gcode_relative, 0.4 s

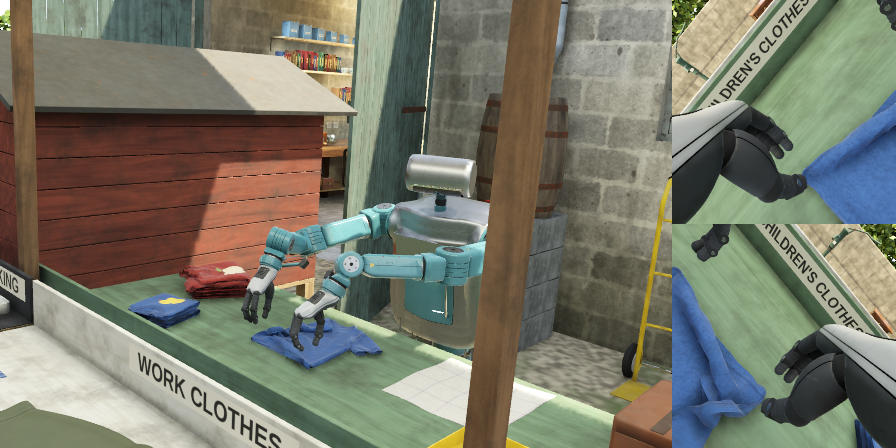R 741 -128 69, 0 0 -100, 97 23 0, 33, tips 15 23 124, 21 71 125, 4 71 125. L 759 92 69, 0 0 -100, -99 15 0, 33, tips 15 -23 124, 21 -71 125, 4 -71 125. Base. Camera 1865 1278 718, -69 -69 -20, -72 69 6

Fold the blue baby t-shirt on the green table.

T1 G91 G1 X1.9 Y3.1 Z-11.2 A-0.1 B0.4 C-2.1 S35.0
T1 M100 (thumb) -0.4 -1.8 0.0
T1 M100 (index) 0.0 1.2 0.0
T1 M100 (middle) 0.0 1.2 0.0
T2 G91 G1 X-1.5 Y-0.3 Z-11.0 A0.1 B0.2 C0.0 S35.4
T2 M100 (thumb) -0.3 1.1 0.0
T2 M100 (index) 0.0 -1.0 0.0
T2 M100 (middle) 0.0 -1.1 0.0
